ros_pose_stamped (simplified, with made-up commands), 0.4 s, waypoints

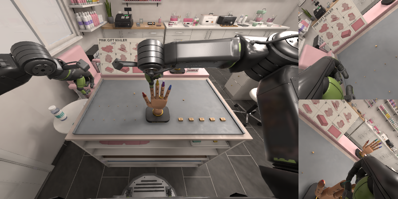R 481 -19 255, 11 -10 -99, 99 -7 12, 0, tips 17 38 106, 19 52 108, 7 46 63, -10 43 56, -22 42 51. L 463 270 236, 0 0 -100, -100 1 0, 7, tips 18 -31 106, 18 -63 108, 6 -43 74, -10 -40 66, -22 -39 60. Base. Head -1 46. Camera 103 1 543, 70 -1 -72, -2 -100 0
right_pose: {position: {x: 0.4815, y: -0.0191, z: 0.2548}, orientation: {x: 0.732, y: 0.677, z: 0.006, w: 0.075}}
right_gripper: {position: 0.0000}
right_thumb: {thumb_x: 0.0173, thumb_y: 0.0378, thumb_z: 0.1058}
right_index: {index_x: 0.0194, index_y: 0.0518, index_z: 0.1077}
right_middle: {middle_x: 0.0067, middle_y: 0.0456, middle_z: 0.0625}
right_ring: {ring_x: -0.0102, ring_y: 0.0425, ring_z: 0.0561}
right_little: {little_x: -0.0217, little_y: 0.0416, little_z: 0.0510}
left_pose: {position: {x: 0.4632, y: 0.2700, z: 0.2361}, orientation: {x: -0.705, y: 0.709, z: -0.003, w: 0.000}}
left_gripper: {position: 0.0072}
left_thumb: {thumb_x: 0.0175, thumb_y: -0.0311, thumb_z: 0.1062}
left_index: {index_x: 0.0179, index_y: -0.0633, index_z: 0.1080}
left_middle: {middle_x: 0.0065, middle_y: -0.0434, middle_z: 0.0739}
left_ring: {ring_x: -0.0098, ring_y: -0.0403, ring_z: 0.0656}
left_little: {little_x: -0.0216, little_y: -0.0387, little_z: 0.0599}
base: {forward: 0.0000, left: 0.0000, turn_left: 0.000}
head: {pan: -0.016, tilt: 0.799}

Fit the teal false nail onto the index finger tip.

right_pose: {position: {x: 0.4814, y: -0.0203, z: 0.2492}, orientation: {x: 0.733, y: 0.677, z: 0.002, w: 0.074}}
right_gripper: {position: 0.0002}
right_thumb: {thumb_x: 0.0196, thumb_y: 0.0542, thumb_z: 0.0968}
right_index: {index_x: 0.0233, index_y: 0.0339, index_z: 0.0925}
right_ring: {ring_x: -0.0104, ring_y: 0.0428, ring_z: 0.0560}
right_little: {little_x: -0.0211, little_y: 0.0411, little_z: 0.0516}
left_pose: {position: {x: 0.4637, y: 0.2698, z: 0.2358}, orientation: {x: -0.705, y: 0.709, z: -0.003, w: 0.000}}
left_thumb: {thumb_x: 0.0178, thumb_y: -0.0307, thumb_z: 0.1057}
left_index: {index_x: 0.0186, index_y: -0.0640, index_z: 0.1077}
left_middle: {middle_x: 0.0064, middle_y: -0.0439, middle_z: 0.0732}
left_ring: {ring_x: -0.0098, ring_y: -0.0408, ring_z: 0.0650}
left_little: {little_x: -0.0212, little_y: -0.0387, little_z: 0.0594}
base: {forward: 0.0001, left: -0.0001, turn_left: 0.000}
head: {pan: -0.019, tilt: 0.799}
